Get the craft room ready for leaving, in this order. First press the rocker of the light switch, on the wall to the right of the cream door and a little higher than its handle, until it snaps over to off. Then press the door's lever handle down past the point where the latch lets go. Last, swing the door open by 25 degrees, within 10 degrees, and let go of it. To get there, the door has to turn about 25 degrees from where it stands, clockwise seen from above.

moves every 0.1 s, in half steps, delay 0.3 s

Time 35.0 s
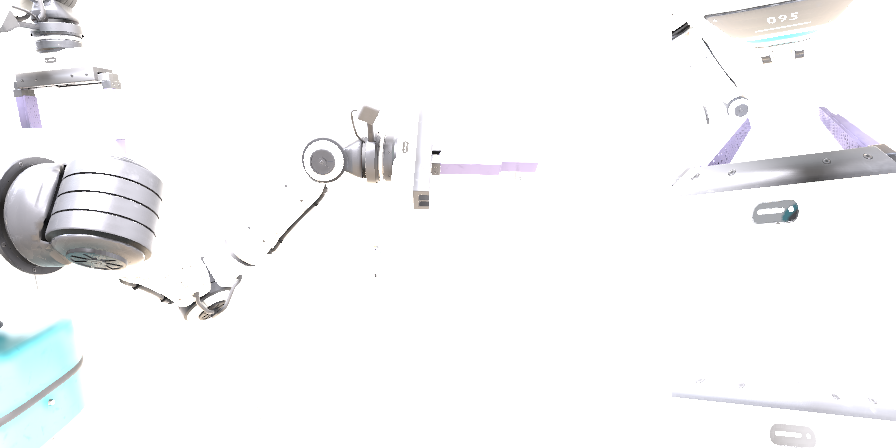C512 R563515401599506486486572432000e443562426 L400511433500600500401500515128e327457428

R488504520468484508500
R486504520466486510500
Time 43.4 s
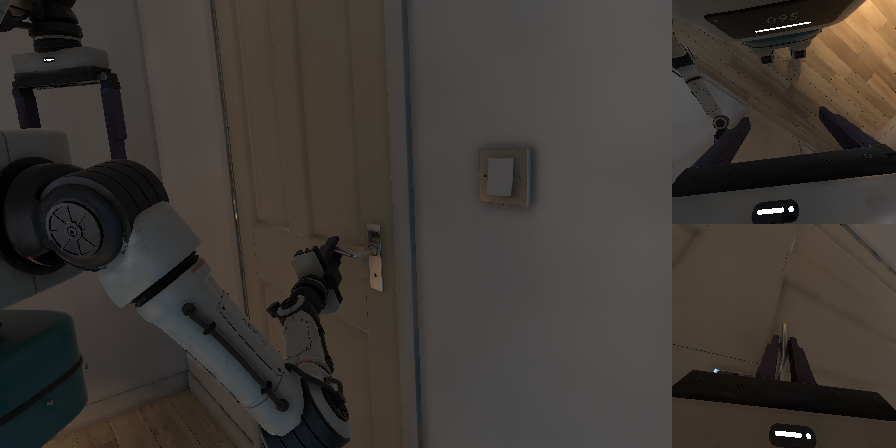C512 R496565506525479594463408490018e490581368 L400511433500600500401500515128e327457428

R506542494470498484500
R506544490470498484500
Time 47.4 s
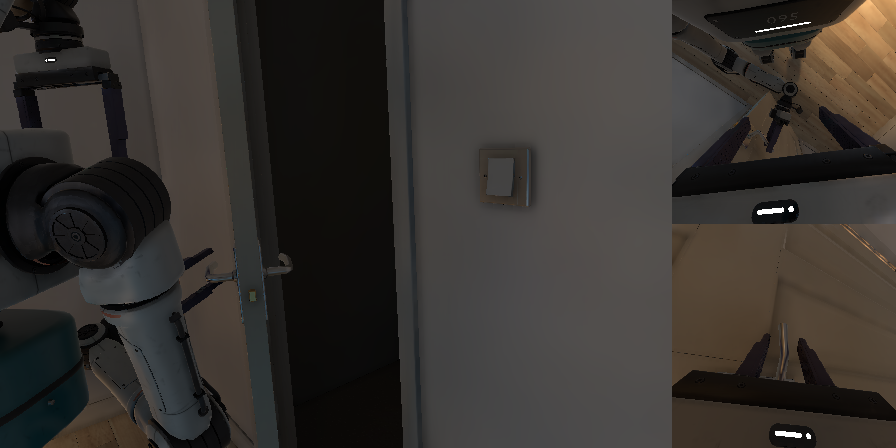C512 R433566480561472574466406493052e447593380 L400511433500600500401500515128e327457428

R482534464e508498504
R492520480e504498504
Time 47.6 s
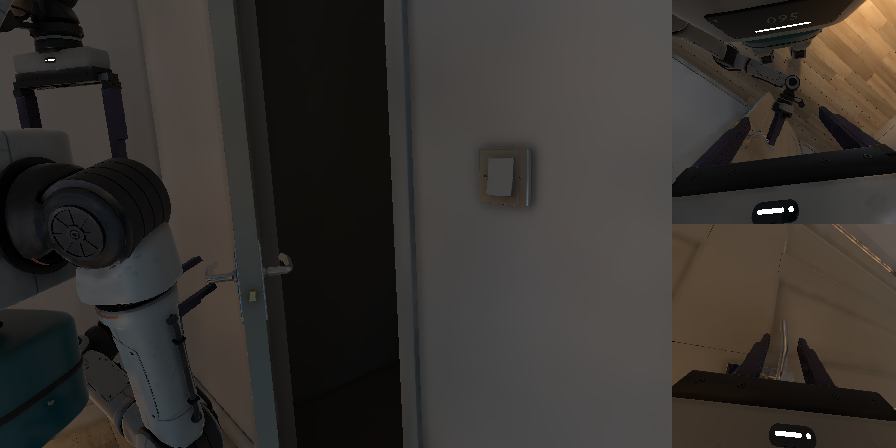C512 R428570473561472574466406493052e447593378 L400511433500600500401500515128e327457428

Re500500502
hold
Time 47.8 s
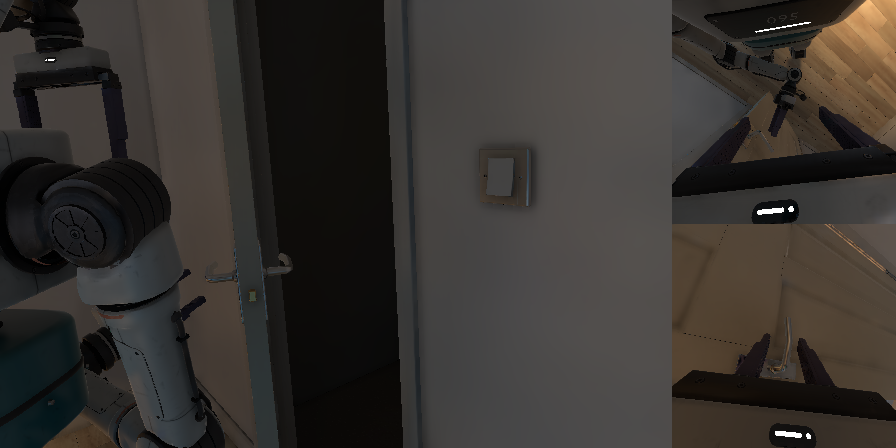C512 R425574468561472574466406492052e448593379 L400511433500600500401500515128e327457428

hold
hold
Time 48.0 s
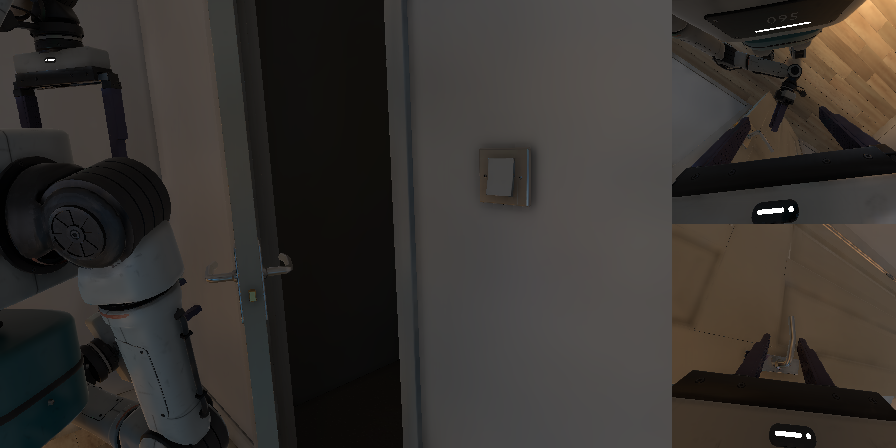C512 R424575466561472574466406492052e448593379 L400511433500600500401500515128e327457428

hold
hold
R500502500
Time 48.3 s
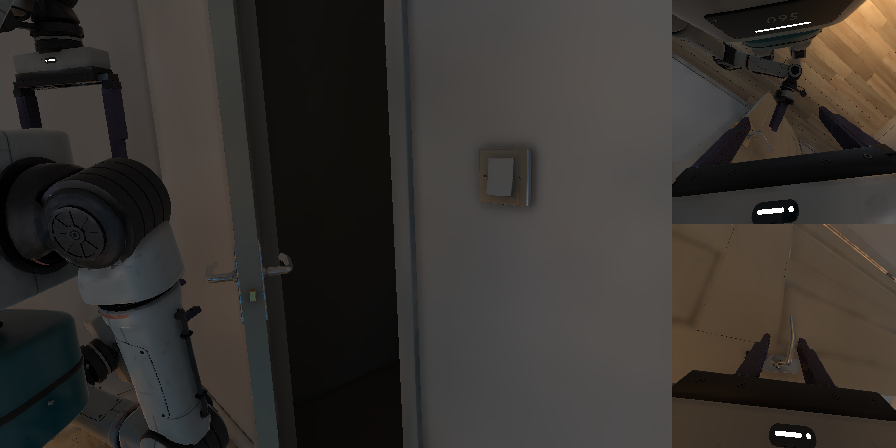C512 R425575466561472574466406493052e448593379 L400511433500600500401500515128e327457428

hold
R500500500
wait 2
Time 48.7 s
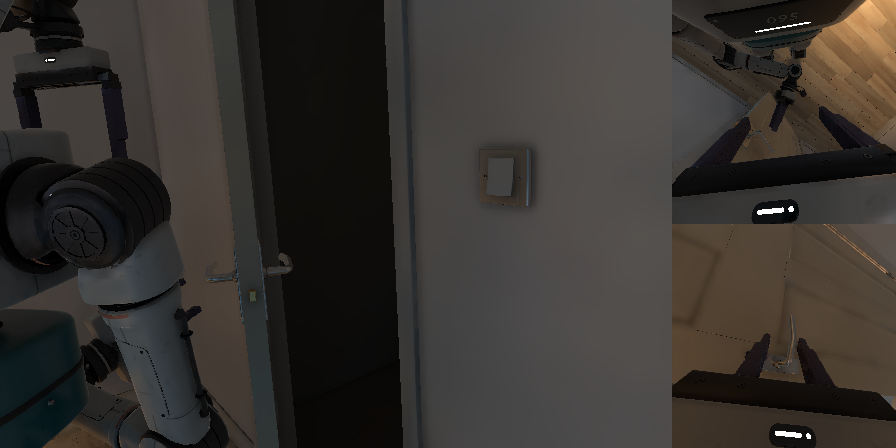C512 R425575466561472574466406493052e448593379 L400511433500600500401500515128e327457428

hold
hold
